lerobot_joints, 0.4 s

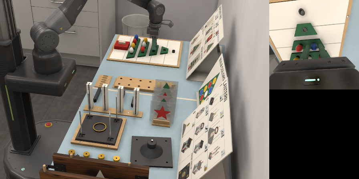R joints -38 54 67 0 59 39, 573 320 53, 0 -1 -100, 0 -100 1, 33. Torso joints 433. Base. Camera 760 -1529 1041, -13 81 -57, 98 17 2
{"j1.pos": -38.2, "j2.pos": 53.9, "j3.pos": 67.4, "j4.pos": -0.3, "j5.pos": 58.8, "j6.pos": 38.5, "grip.pos": 30, "t1.pos": 433.3, "forward.pos": 0.0, "left.pos": 0.0, "turn_left.pos": 0.0}

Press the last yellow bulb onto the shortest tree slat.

{"j1.pos": -35.0, "j2.pos": 49.4, "j3.pos": 68.7, "j4.pos": -0.3, "j5.pos": 62.1, "j6.pos": 35.3, "grip.pos": 30, "t1.pos": 433.2, "forward.pos": 0.0, "left.pos": 0.1, "turn_left.pos": 0.0}
